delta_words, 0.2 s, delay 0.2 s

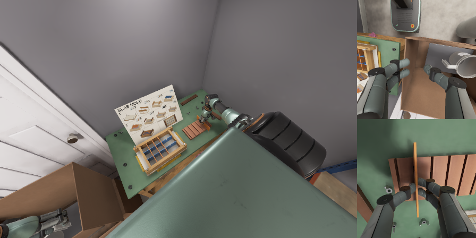R 202 786 558, -7 100 -5, -81 -9 -58, 0, tips 0 -8 145, 12 8 146, -12 7 147. L -420 545 -50, 10 99 8, -76 13 -64, 28, tips 0 23 145, 12 -22 146, -12 -22 146. Base. Camera 1687, 0 80 60, 100 0 0

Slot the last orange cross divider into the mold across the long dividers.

R up 44t500514492i500489495m500488495 L right 0 close 1t500500500i500500500m500500500 B500500500
